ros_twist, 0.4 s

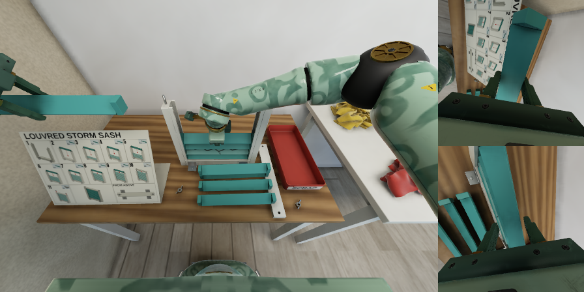R 555 6 912, 42 0 -91, 91 0 42, 53. L 456 421 1118, 42 0 -91, 91 0 42, 42. Base. Head 0 50. Camera 163 0 1321, 64 0 -77, 0 -100 0

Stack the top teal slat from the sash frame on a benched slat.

right_twist: {linear: {x: 0.021, y: 0.000, z: -0.047}, angular: {x: 0.00, y: 0.00, z: 0.00}}
right_gripper: {position: 0.053}
left_twist: {linear: {x: 0.000, y: 0.000, z: 0.000}, angular: {x: 0.00, y: 0.00, z: 0.00}}
left_gripper: {position: 0.033}
cmd_vel: {linear: {x: 0.000, y: 0.000}, angular: {z: 0.000}}
head: {pan: 0.00, tilt: 0.00}
